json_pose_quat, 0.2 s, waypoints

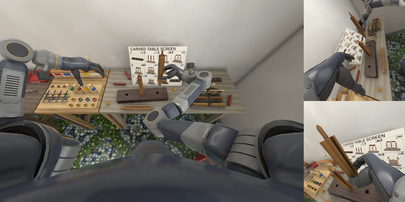R 518 -59 248, -1 87 -48, 100 3 3, 21, tips 14 27 124, 23 64 125, 6 64 125, -10 43 56, -22 42 51. L 438 305 311, 5 -7 -100, -56 83 -9, 96, tips 15 12 123, 23 -106 124, 6 -106 125, -10 -40 66, -21 -39 59. Base. Head 0 62. Camera 90 -3 715, 47 0 -88, 0 -100 0
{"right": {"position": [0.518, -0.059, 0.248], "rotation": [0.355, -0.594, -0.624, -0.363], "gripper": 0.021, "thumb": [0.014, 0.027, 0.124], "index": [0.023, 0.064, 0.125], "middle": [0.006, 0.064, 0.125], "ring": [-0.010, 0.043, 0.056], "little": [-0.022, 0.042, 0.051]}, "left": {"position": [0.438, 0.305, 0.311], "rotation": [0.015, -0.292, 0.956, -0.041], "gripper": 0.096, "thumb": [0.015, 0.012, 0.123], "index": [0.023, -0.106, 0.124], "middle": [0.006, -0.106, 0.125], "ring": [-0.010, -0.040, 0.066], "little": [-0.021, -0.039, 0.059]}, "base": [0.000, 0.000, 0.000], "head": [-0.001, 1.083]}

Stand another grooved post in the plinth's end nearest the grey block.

{"right": {"position": [0.523, -0.056, 0.246], "rotation": [0.355, -0.595, -0.624, -0.361], "gripper": 0.006, "thumb": [0.015, 0.043, 0.120], "index": [0.022, 0.056, 0.123], "middle": [0.006, 0.055, 0.122], "ring": [-0.011, 0.042, 0.056], "little": [-0.021, 0.041, 0.052]}, "left": {"position": [0.444, 0.309, 0.308], "rotation": [0.012, -0.292, 0.956, -0.042]}, "base": [0.002, 0.001, 0.000]}
